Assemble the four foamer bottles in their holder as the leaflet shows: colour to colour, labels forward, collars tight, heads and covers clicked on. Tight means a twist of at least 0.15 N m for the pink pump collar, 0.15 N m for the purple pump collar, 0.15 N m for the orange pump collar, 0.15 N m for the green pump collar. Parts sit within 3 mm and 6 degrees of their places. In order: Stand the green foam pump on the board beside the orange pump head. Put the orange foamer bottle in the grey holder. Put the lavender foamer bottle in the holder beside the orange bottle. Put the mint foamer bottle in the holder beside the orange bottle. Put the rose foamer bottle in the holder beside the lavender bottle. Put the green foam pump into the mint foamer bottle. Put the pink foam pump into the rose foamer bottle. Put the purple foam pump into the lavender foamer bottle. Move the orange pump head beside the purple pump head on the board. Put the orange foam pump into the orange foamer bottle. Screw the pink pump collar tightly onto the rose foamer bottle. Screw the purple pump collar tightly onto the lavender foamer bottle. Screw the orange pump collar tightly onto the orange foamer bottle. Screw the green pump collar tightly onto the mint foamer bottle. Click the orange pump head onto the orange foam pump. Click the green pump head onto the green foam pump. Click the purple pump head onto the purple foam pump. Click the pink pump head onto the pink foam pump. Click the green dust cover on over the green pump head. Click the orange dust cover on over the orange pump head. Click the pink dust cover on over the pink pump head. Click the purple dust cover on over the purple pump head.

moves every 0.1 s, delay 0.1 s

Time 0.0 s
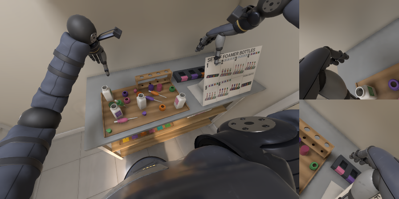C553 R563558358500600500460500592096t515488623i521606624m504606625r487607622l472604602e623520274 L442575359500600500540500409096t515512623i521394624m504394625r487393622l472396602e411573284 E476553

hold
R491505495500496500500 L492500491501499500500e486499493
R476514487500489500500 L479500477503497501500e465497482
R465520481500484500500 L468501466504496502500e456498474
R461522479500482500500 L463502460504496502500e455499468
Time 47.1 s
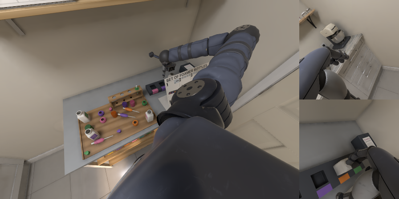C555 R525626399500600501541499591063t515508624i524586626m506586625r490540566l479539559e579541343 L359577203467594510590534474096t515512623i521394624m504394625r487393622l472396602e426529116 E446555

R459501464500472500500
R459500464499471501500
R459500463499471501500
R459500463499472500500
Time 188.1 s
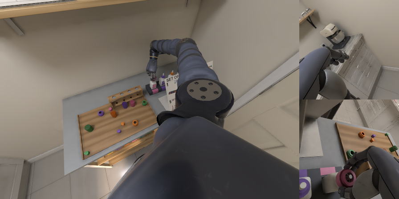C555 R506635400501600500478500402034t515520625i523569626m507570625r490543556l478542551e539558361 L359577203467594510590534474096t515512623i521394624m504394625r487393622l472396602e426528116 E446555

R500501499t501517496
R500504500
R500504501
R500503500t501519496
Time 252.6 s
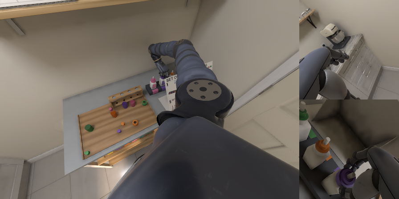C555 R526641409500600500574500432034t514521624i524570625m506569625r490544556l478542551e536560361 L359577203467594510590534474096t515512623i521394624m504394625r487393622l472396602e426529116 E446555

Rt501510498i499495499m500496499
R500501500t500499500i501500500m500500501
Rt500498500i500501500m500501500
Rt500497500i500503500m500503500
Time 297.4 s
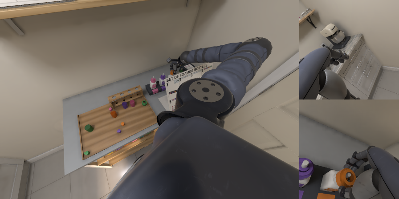C555 R547636417500600500487500599034t515521624i524570625m506570625r490543556l478542551e589547334 L359577203467594510590534474096t515512623i521394624m504394625r487393622l472396602e426529116 E446555

hold
R500500500
R499501503
R497502506500500499500
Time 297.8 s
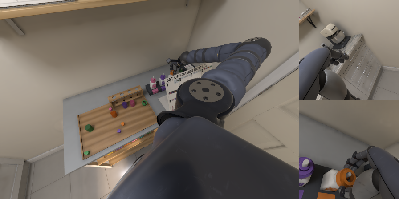C555 R547636417500600500487500599034t515521624i524570625m506570625r490543556l478542551e588547335 L359577203467594510590534474096t515512623i521394624m504394625r487393622l472396602e426529116 E446555

R498504504
R499505501
R500504500
R501504499
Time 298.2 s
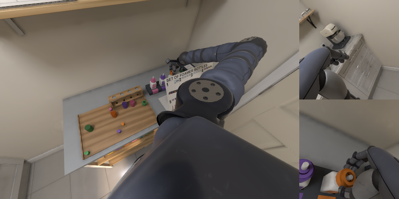C555 R546638418501600500487500599034t515521624i524570625m506570625r490543556l478542551e587548337 L359577203467594510590534474096t515512623i521394624m504394625r487393622l472396602e426529116 E446555

R501503499
hold
R500503500
R501504500
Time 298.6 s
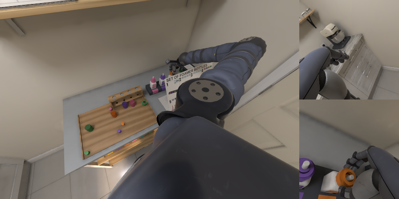C555 R546639419501600500487500599034t515521624i524570625m506570625r490543556l478542551e586548337 L359577203467594510590534474096t515512623i521394624m504394625r487393622l472396602e426529116 E446555

R501504500
hold
hold
hold
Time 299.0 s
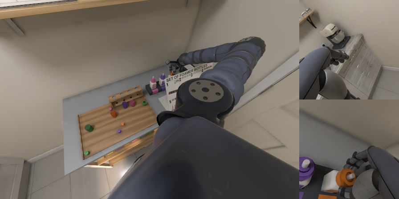C555 R547640418501600500487500599034t515521624i524570625m506570625r490543556l478542551e586548337 L359577203467594510590534474096t515512623i521394624m504394625r487393622l472396602e426529116 E446555

hold
hold
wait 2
R500499499
hold
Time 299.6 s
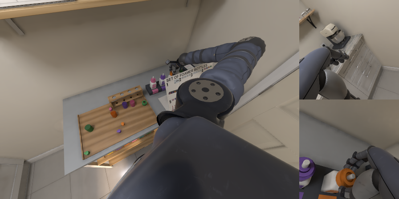C555 R547640418501600500487500599034t515521624i524570625m506570625r490543556l478542551e586548337 L359577203467594510590534474096t515512623i521394624m504394625r487393622l472396602e426529116 E446555

hold
R499500500
R500502500
R500504500
R500505500500510500500
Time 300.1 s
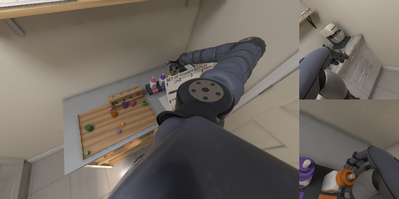C555 R547640418501600500487500599034t515521624i524570625m506570625r490543556l478542551e586548337 L359577203467594510590534474096t515512623i521394624m504394625r487393622l472396602e426529116 E446555

R500503500500528500500e494508506 Le500500500
R500502499500541500500
R500502500500547500500
R499502501500549499500
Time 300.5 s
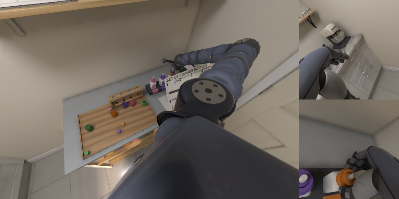C555 R547640418500600500532500595034t515521624i524570625m506570625r490543556l478542551e581550342 L359577203467594510590534474096t515512623i521394624m504394625r487393622l472396602e426529116 E446555

R499502500500550499500
R500502500499550499500t502522494i498488497
R500502500499549499500
R499502500500549499500
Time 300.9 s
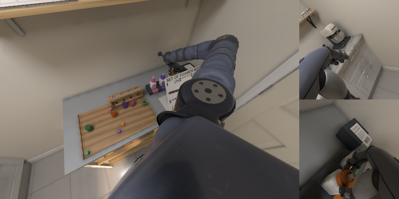C555 R547641418500600500588500548034t514521624i524570625m506570625r490543556l478542551e566552353 L359577203467594510590534474096t515512623i521394624m504394625r487393622l472396602e426529116 E446555

R500502500500549500500e456506520
R500501500499549500500
R499501500499546500500t503523494m501489496
R498502500500541500500
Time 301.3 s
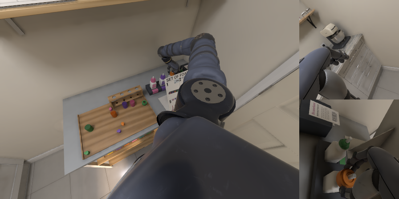C555 R547640418500600500597500477034t514521624i524570625m506570625r490543556l478542551e547555360 L359577203467594510590534474096t515512623i521394624m504394625r487393622l472396602e426529116 E446555

R498501500500525500500
hold
hold
hold
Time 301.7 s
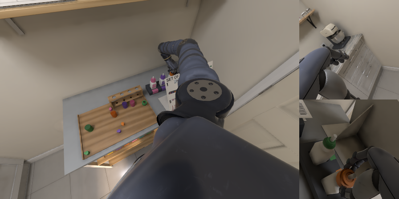C555 R547640418501600500586500449034t514521624i524570625m507570625r490543556l478542551e541559361 L359577203467594510590534474096t515512623i521394624m504394625r487393622l472396602e426529116 E446555

Rt503518496i498490498m500492497
Rt501506499i499497499m500497499
Rt500499500i500501500m500501500
Rt500498500i500502500m500502500
Rt500497500i500503500m500503500
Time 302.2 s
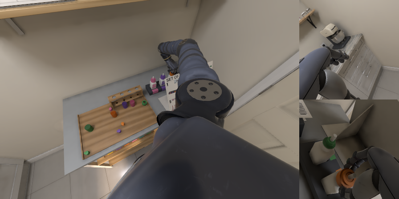C555 R547640418501600500586499449037t514520624i524571625m507572625r490543556l478542551e541559361 L359577203467594510590534474096t515512623i521394624m504394625r487393622l472396602e426529116 E446555

Rt500496500i500504500m500504500
R500501500t500494500i500507500m500507500r500498504l500499504
Rt500496500m500505500r500499503l500499503
Ri500503500r500498507l501498506
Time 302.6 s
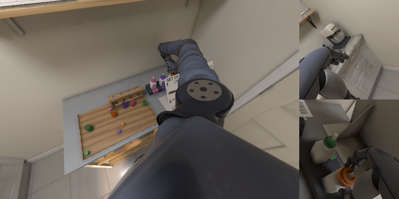C555 R546641418500600500586500449049t514514624i524579625m507579625r490542559l478541554e541559360 L359577203467594510590534474096t515512623i521394624m504394625r487393622l472396602e426529116 E446555

Rr500500504l501499503
R501500500500497500500r500500504l500500503
R501500500500482500500t501500500r500500502l500500502
R501500500500465500500r500500502
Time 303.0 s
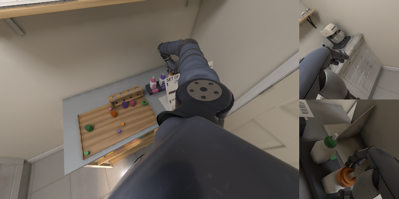C555 R547641418501600500589499454051t514514624i524579625m507579625r490541563l478540557e541559360 L359577203467594510590534474096t515512623i521394624m504394625r487393622l472396602e427529116 E446555

R501499499500456500500
R501499499500452500500r500500501l501500501
R500500500500450501500r500499501
R499501500500450501500
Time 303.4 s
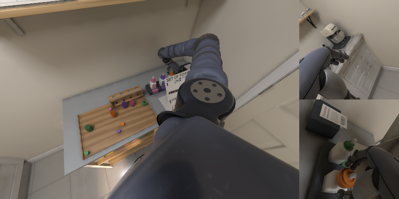C555 R547641418500600500595500530051t515514624i524579625m507579625r490541565l479539559e563552354 L359577203467594510590534474096t515512623i521394624m504394625r487393622l472396602e426529116 E446555

R499501500501450501500r500499501
R500501500501450501500
R501500499500450500500
R501500499500450500500e530499475 Le500499500
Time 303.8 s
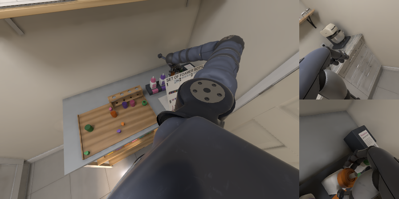C555 R547641418500600500548500588051t515514624i524579625m507579625r490540566l479539559e579550344 L359577203467594510590534474096t515512623i521394624m504394625r487393622l472396602e426529116 E446555

R500500500500454501500
R500501500500460501500
R502501501500465501500e505489495 Le500500500
R502500502501473501500
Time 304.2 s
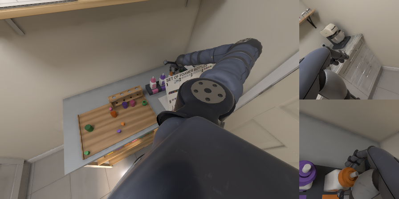C555 R546642418500600499487501599051t515514624i524579625m507579625r490540566l479539559e585548338 L359577203467594510590534474096t515512623i521394624m504394625r487393622l472396602e426529116 E446555

R501499502501481500500e496490503 Le500500500
R500499501500485500500
R501500500500486500500
R501500501500486500500
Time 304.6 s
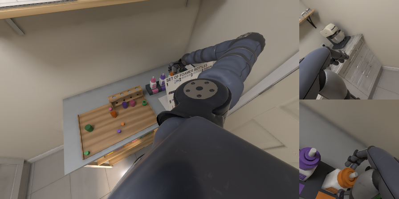C555 R547641418500600500462500592051t515514624i524579625m507579625r490540566l479539559e584545339 L359577203467594510590534474096t515512623i521394624m504394625r487393622l472396602e426528116 E446555

R501500500500486500500
R500500500500485500500
R500500500500481500500
R500500500500477500500
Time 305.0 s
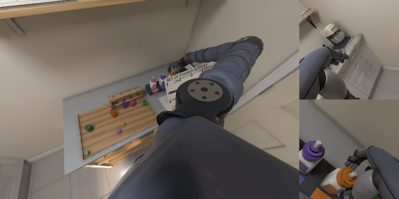C555 R547641418500600500441500581051t515514624i524579625m507579625r490540566l479539559e585549338 L359577203467594510590534474096t515512623i521394624m504394625r487393622l472396602e426528116 E446555

R500500500500475500500
R499500500500475500500
R499499500500484501500
hold
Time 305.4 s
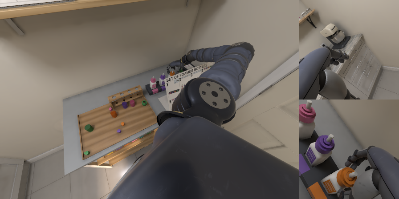C555 R547641418499600500418500558051t515514624i524579625m507579625r490540566l479539559e583554340 L359577203467594510590534474096t515512623i521394624m504394625r487393622l472396602e426528116 E446555

R501500499500499500500
hold
R500500500
hold
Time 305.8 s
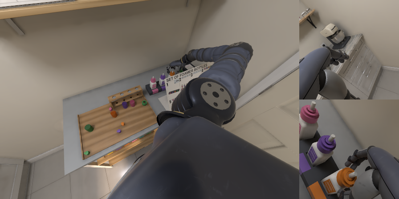C555 R547641418499600500418500557051t515514624i524579625m507579625r490540566l479539559e582554341 L359577203467594510590534474096t515512623i521394624m504394625r487393622l472396602e426528116 E446555

Rt500498500i500503500m500503500
hold
Rt500498500
hold
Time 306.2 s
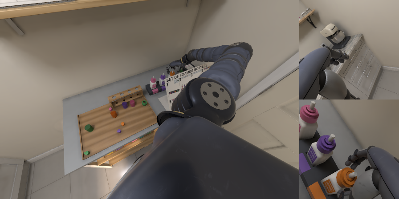C555 R547641418499600500418500557055t515512624i524582625m507582625r490540566l479539559e582554341 L359577203467594510590534474096t515512623i521394624m504394625r487393622l472396602e426528116 E446555

hold
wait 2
R500496500
R500490500
R500485499
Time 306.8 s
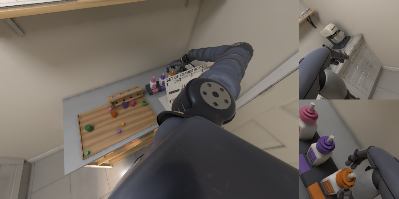C555 R547639418499600500418500557055t515512624i524582625m507582625r490540566l479539559e583553340 L359577203467594510590534474096t515512623i521394624m504394625r487393622l472396602e426528116 E446555

R500482499
R500481500
R501482500
R500488500
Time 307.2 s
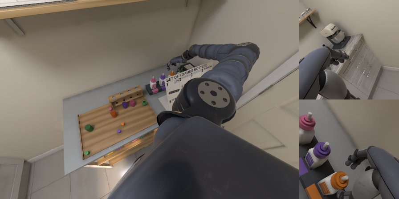C555 R547631418500600500418500557055t515512624i524582625m507582625r490540566l479539559e586552337 L359577203467594510590534474096t515512623i521394624m504394625r487393622l472396602e426528116 E446555

hold
hold
hold
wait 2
L500502500
